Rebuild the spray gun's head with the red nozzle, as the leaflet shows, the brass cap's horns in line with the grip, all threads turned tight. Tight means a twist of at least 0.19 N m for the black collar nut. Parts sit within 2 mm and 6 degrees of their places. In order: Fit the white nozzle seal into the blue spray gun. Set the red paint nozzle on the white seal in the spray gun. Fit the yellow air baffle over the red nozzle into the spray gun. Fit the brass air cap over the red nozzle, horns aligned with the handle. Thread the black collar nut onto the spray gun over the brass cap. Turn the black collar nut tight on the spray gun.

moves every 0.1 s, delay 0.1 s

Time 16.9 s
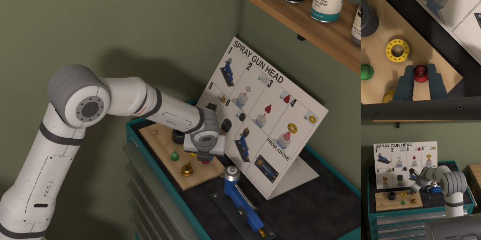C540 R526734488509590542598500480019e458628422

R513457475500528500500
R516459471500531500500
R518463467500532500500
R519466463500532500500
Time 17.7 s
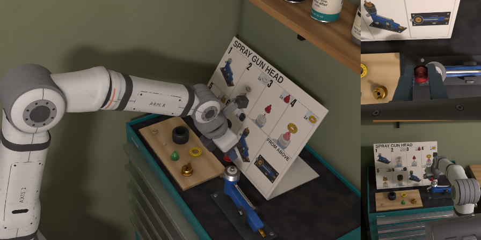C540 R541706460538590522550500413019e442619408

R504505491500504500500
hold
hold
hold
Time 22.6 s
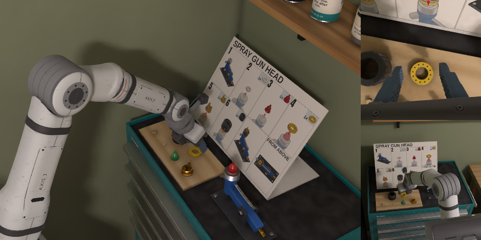C540 R520735500531590531571500430052e449626428

R500513500
R500509500500499500500
R500505499
hold
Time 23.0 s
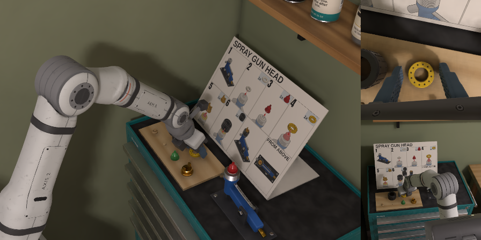C540 R520740500531590531572500430052e451628430

R500500500
R500500500500500500482
hold
hold
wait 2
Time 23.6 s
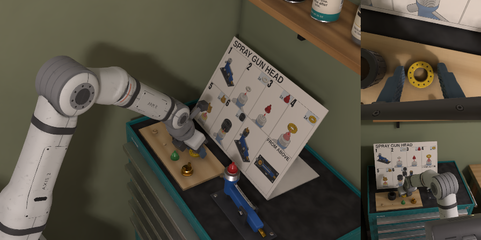C540 R520740500531590531572500431043e451628430

R500500500500501500496
hold
hold
hold
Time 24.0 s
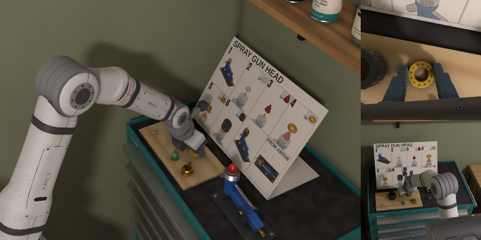C540 R520740500531590531571500430036e451628430

R500491499
R501480497
R505467490500503500500
R510459482500506500500
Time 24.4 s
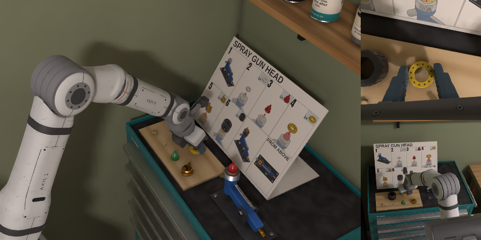C540 R520734499531590531571500430036e450627428

R514456474500508500500
R516459469500509500500
R518463466500509500500
R520466463499509500500
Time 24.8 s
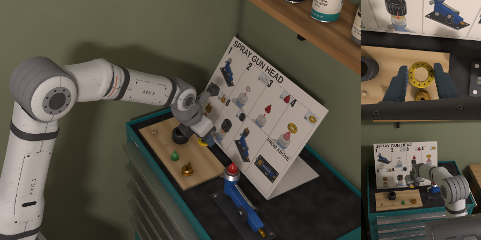C540 R526716487534590528562500421036e444621418

R521469460499509500500
R522474458500509500500
R523481457500509500500
R523490457499508500500
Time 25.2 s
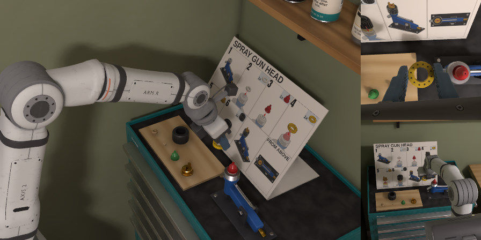C540 R536703470538590523551500414036e440618410

R518499467499505500500
R511505479500503500500
R505505490
hold
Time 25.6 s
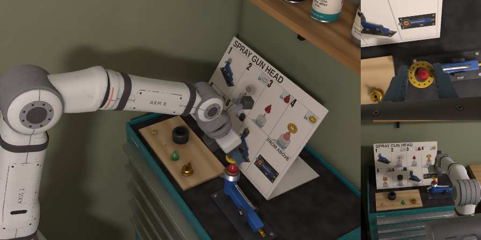C540 R542703457539590520545500411036e441618406

hold
hold
hold
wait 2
R500505500
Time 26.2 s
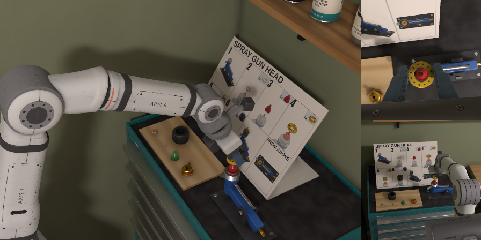C540 R542703457539590520545500411036e441618406

R500510500
R500513500
R500512500
R499511500
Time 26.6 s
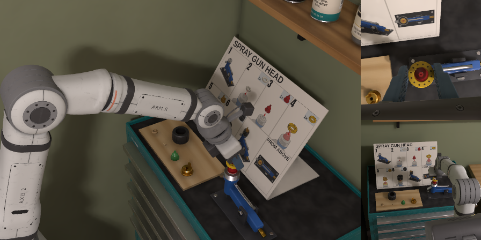C540 R542708457539590520545500411036e442619407

R499510500
R500508500
R500506500
R500504500
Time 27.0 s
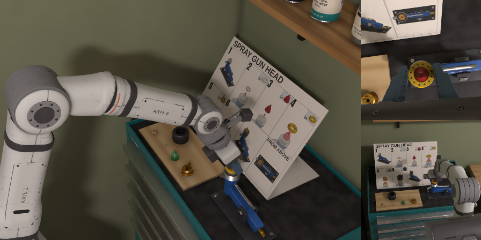C540 R542712457539590520545500411036e444619408

hold
hold
hold
R500500500500500500511
hold
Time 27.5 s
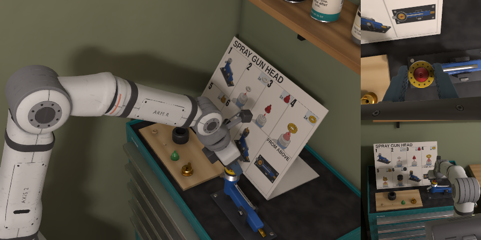C540 R542712457539590520545500411036e444619408

hold
R500500500
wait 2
R500492500
R499484501
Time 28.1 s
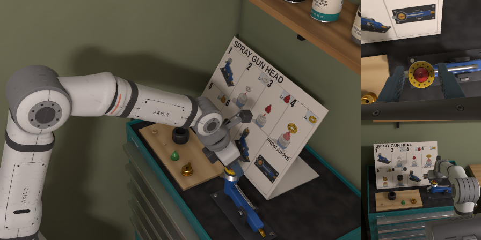C540 R542713457539590520545500411047e444619408

R492476506500498500500
R484475512499496500500
R474486520499495501500
R466500526500494501500
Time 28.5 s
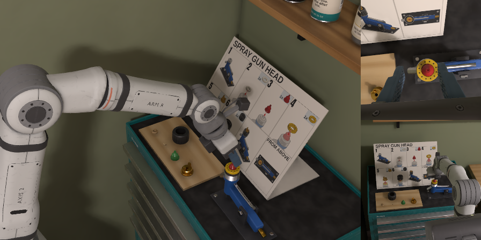C540 R539704460538590520547500412047e439618406

R464514528500492501500
R466522527499492501500
R469530525499492501500
R473536522500492501500
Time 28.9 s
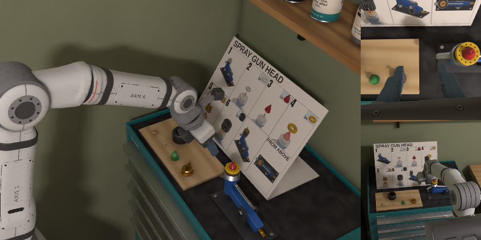C540 R524708471535591523556499417047e435617407

R478540517500492501500
R483540513500494501500
R490532508500496501500
R495521504500498501500
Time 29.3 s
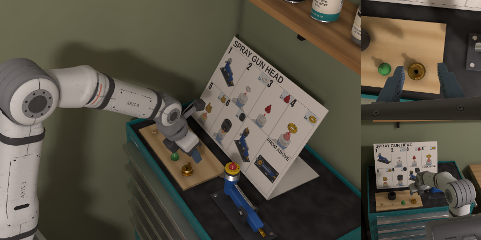C540 R514725479531591526565499424047e438618413

R498510501
hold
R500500500
hold
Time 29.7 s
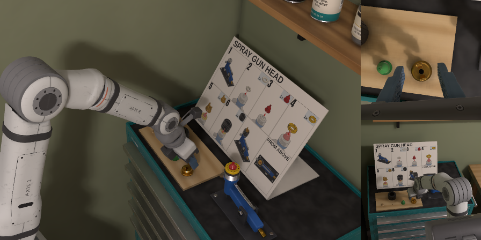C540 R513731480530592526566500425047e440620416

hold
R500500500500501500500
R500501501500504500500
R500502501500508500500
R501503501500511500500
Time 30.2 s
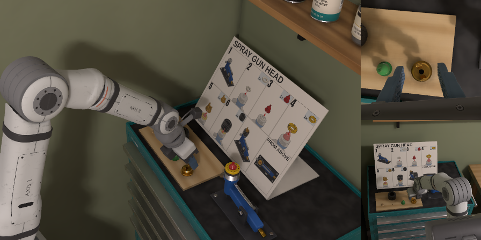C540 R513731480531592525563500422047e440620416

R501504500500513500500
R501505499500514500500
R500510499500510500500
R499515499500505500500
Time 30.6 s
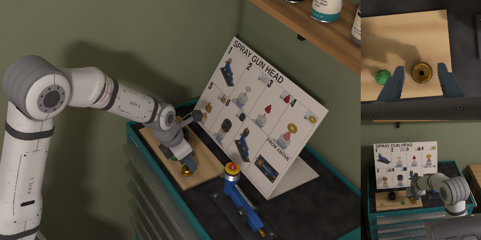C540 R513733480535592519547500412047e441620418

R500515499
R500510500
R500506500
R500502500
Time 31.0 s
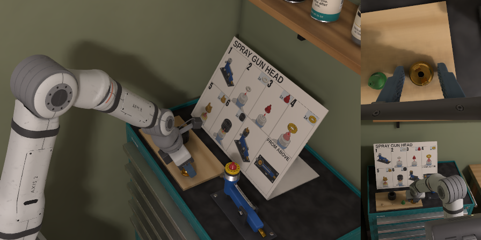C540 R513739480536592518545500411047e443622421

hold
R500499500500500500478
hold
hold
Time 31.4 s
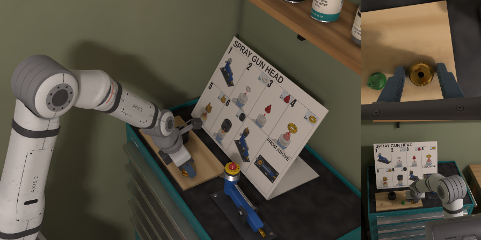C540 R513739480536592518545500411041e443622421

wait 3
R500500499500500500493
hold
hold
R500500500500500500504
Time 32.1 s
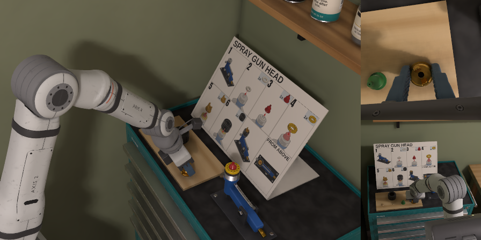C540 R513739480536592518545500411030e443622421

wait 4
R500491500500499500500
R501482499500497500500
R504472497500491500500
R507467495500483500500
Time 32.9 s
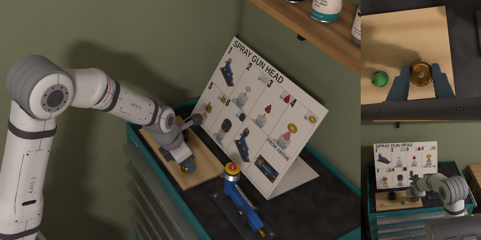C540 R514734480535592519548500412030e442621419

R510467492500480500500
R512469491500479500500
R513472490500478500500
R514474489500478499500
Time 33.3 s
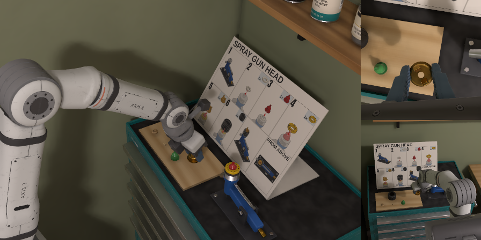C540 R518720476527592529572500430030e438618412

R515476489500478499500
R515477488499479500500
R516479487499479500500
R517480485500478500500
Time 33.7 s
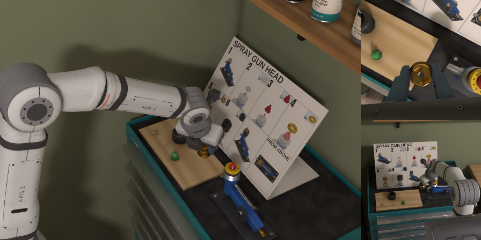C540 R525710471517592536590500457030e440618408

R519481484500478500500
R521483483500479500500
R523488481500480500500
R524494479500481499500
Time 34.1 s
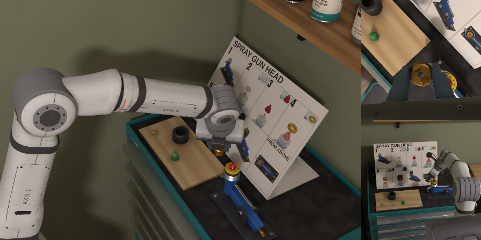C540 R533702464504592540599500488030e447620407

R520501483500486499500
R514505489500492500500
R506504495
hold
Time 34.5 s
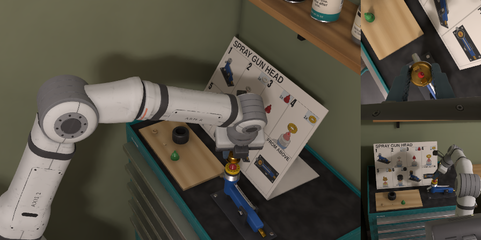C540 R541702458497591540600500506030e456624407

hold
hold
hold
hold
hold
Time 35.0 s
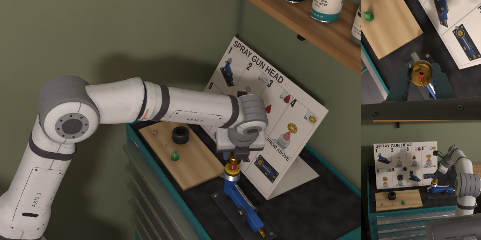C540 R541703458498591540600500506030e457624407

R500503500
R500507500
R500509500
R500510500
R500509500
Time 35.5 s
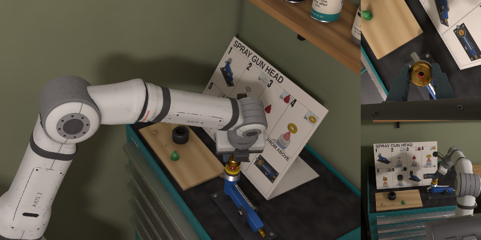C540 R541705458498591540600500506030e457624407

R500508500
R500506500
R500505500
R500503500
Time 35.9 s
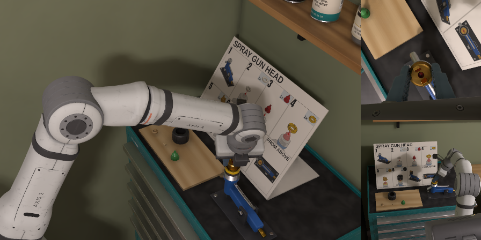C540 R541709458498591540600500506030e458625407

hold
hold
R500501500499500500511
hold
hold
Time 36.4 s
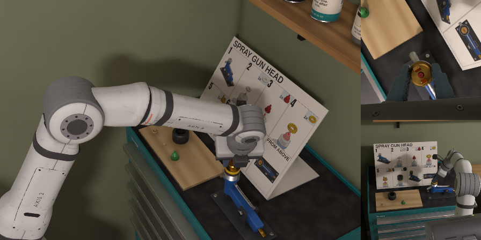C540 R541710458498592540600500506030e458625407

hold
R499499499
hold
hold
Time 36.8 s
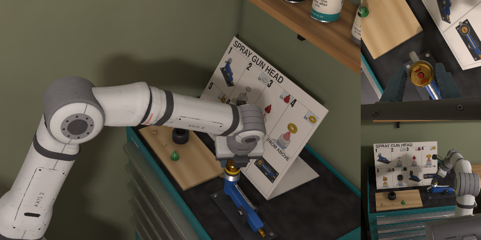C540 R541710458498592540600500506041e458625407

hold
R500492500500500500527
R499484501
R496483507500499500500
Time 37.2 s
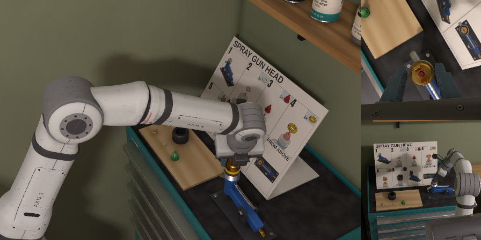C540 R541707458498592540600500506041e458624407

R491489515499495500500
R484499527496486499500
R477508536493477498500
R475515540492472498500
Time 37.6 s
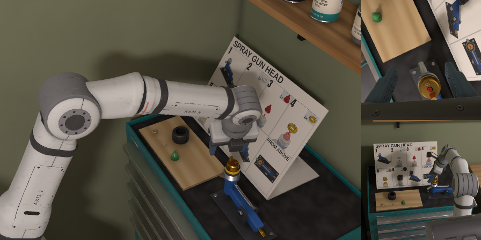C540 R535704466493593535598500520068e456624410

R475517540492471497500
R476517538493470496500
R476517537493469495500
R478518537493470494500
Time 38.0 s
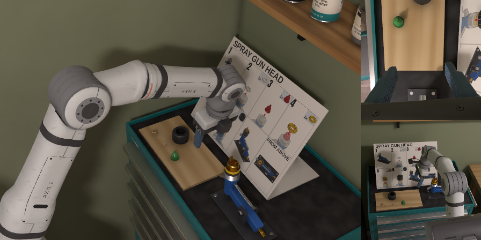C540 R525712483486597519579500561068e458628421

R479519537494470493500
R479519538495470492500
R479520539496470492500
R479521539497472492500
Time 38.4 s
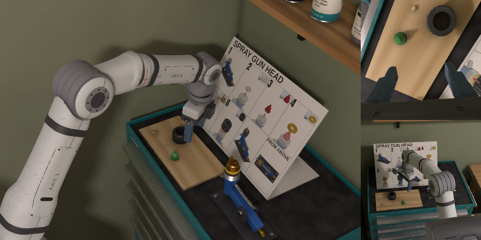C540 R516720500492600504544500590068e458632434

R481520537498475493500
R485516528500483495500
R490512517500492498500
R495505507
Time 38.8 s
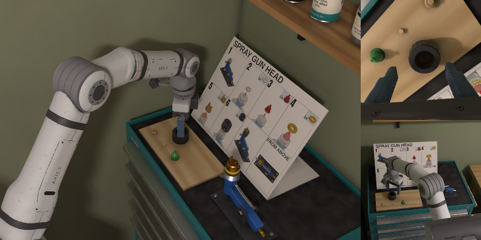C540 R508729514500600500513500599068e455637444

R499501502
R500500500501500500500
hold
hold
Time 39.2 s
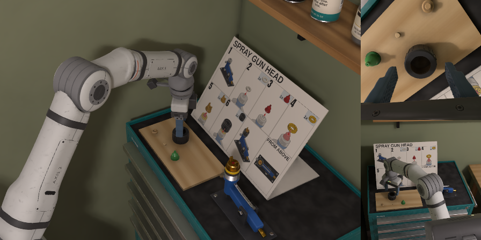C540 R507729515500600500512500599068e455638445

R499504500
R499509500
R499514500
R500516500
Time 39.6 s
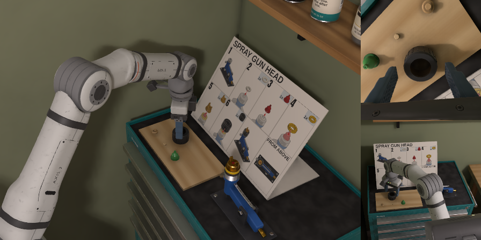C540 R507732515500600500512500599068e455638446

R500514500
R500509499
R500504499
hold
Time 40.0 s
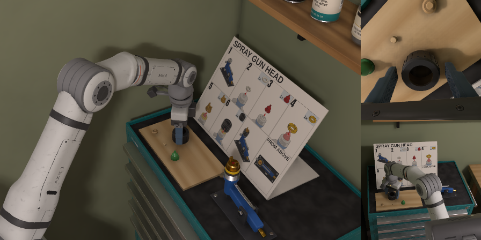C540 R507737515500600500512500599068e456640447

R500500500
R500500500500500500476
hold
hold
hold
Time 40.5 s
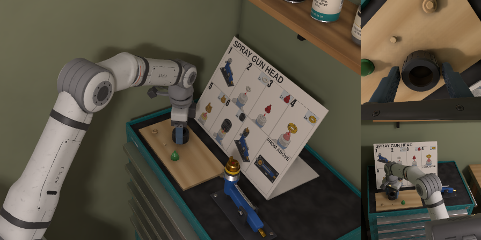C540 R507738515500600500512500599056e456640447

hold
hold
hold
R500500500500500500490
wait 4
R501492498
R503483494
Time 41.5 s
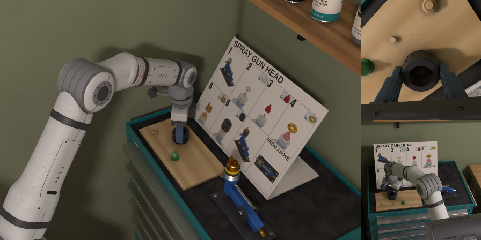C540 R507737515500600500512500599051e456640447

R508473485500498500500
R513466476500495500500
R517464471500494500500
R518464468499494500500
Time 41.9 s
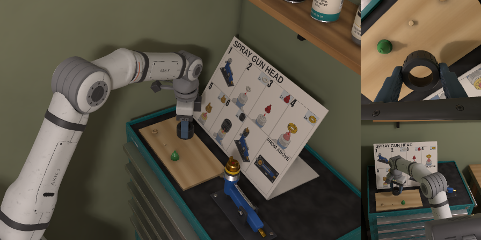C540 R512725507500600501507499600051e455635441

R519466467499493500500
R519467466500493500500
R520468465500493500500
R521470464499493500500
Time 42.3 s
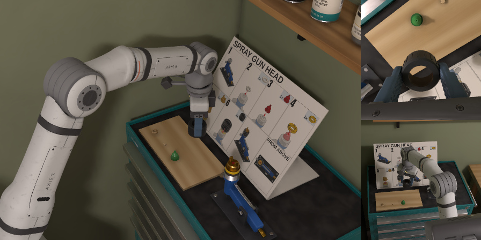C540 R520710493500600501497499600051e454630431

R522472463499494500500
R522474462500494500500
R522477461500493500500
R523482460500493500500
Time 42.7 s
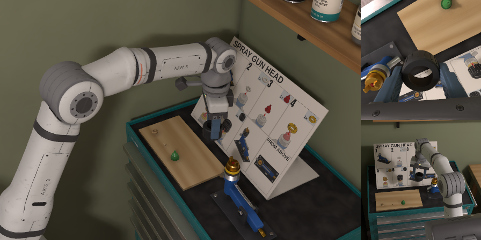C540 R529698477500600501487499599051e455627423

R524491459499494499500
R523500460499495499500
R517506471500497500500
R510509483
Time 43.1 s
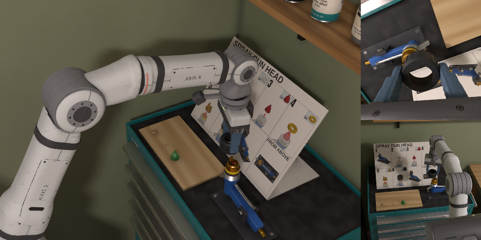C540 R539695459500600500479500598051e457626416

R504507493499499500500
hold
hold
hold
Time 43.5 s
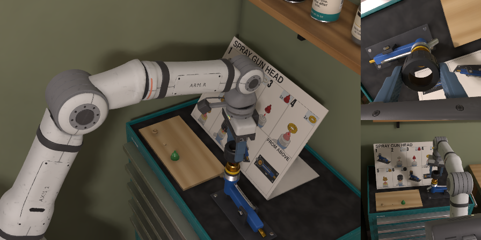C540 R541698457500600500478500597051e458626415

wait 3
R500507499
R500515499
R500520500
R500521500
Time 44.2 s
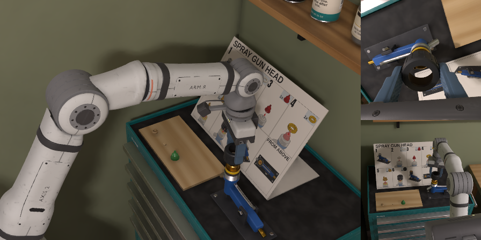C540 R541701456500600500478500597051e459626415

R500519500
R500516500
R500512500
R499508500
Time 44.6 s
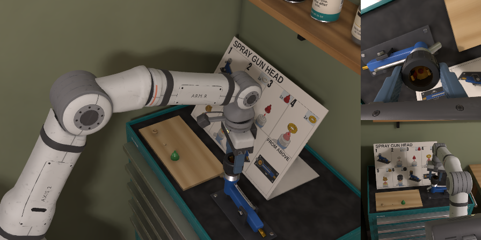C540 R541709456500600500478500597051e460627416

R500504500
hold
hold
hold
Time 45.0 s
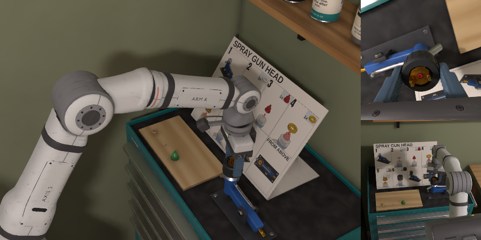C540 R541712457500600500478500597051e461628416

hold
hold
R500499499
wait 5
R500503500
